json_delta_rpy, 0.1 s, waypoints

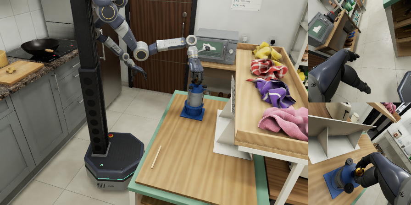R 593 -213 1046, 0 0 -100, 29 -96 0, 22, tips 14 28 124, 24 65 126, 6 64 125, -10 41 57, -22 40 52. L 191 289 797, 0 0 -100, -96 -29 0, 96, tips 15 12 123, 21 -106 124, 4 -106 125, -13 -107 122, -28 -104 102. Base. Camera 370 -1439 1655, -2 85 -53, 100 4 2

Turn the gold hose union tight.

{"right": {"position": {"x": 0.3, "y": 0.5, "z": 0.4}, "rotation": {"roll": 0.0, "pitch": 0.0, "yaw": 17.9}, "grip": 0.25, "thumb": {"thumb_x": 0.2, "thumb_y": -1.5, "thumb_z": 0.0}, "index": {"index_x": 0.0, "index_y": 2.0, "index_z": 0.0}, "middle": {"middle_x": 0.0, "middle_y": 1.9, "middle_z": -0.1}, "ring": {"ring_x": -0.2, "ring_y": -0.2, "ring_z": 1.0}, "little": {"little_x": 0.8, "little_y": -0.6, "little_z": 1.7}}, "left": {"position": {"x": -0.7, "y": -0.8, "z": 0.5}, "rotation": {"roll": 0.1, "pitch": 0.0, "yaw": -0.8}}, "base": {"forward": 0.3, "left": 0.6, "turn_left": 0.0}}
